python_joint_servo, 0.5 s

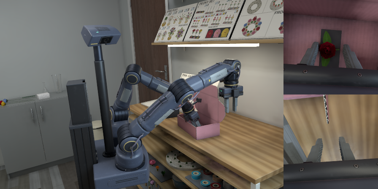R joints 3 45 32 41 -42 104 -80, 595 -227 181, 0 0 -100, 100 6 0, 35. L joints -71 55 -57 97 22 36 16, 509 -12 20, 41 2 -91, 5 -100 0, 52. Torso joints 360. Base. Camera -84 -1265 579, 20 95 -24, 97 -23 -8
right.servo_j([0.055, 0.782, 0.556, 0.712, -0.728, 1.811, -1.395])
right.gripper.move(0.035)
left.servo_j([-1.244, 0.962, -0.990, 1.688, 0.389, 0.629, 0.282])
left.gripper.move(0.052)
torso.move(0.360)
base.move(0.000, 0.000, 0.000)

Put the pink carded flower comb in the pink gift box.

right.servo_j([0.055, 0.782, 0.556, 0.711, -0.729, 1.812, -1.395])
left.servo_j([-1.315, 0.895, -1.095, 1.600, 0.347, 0.810, 0.291])
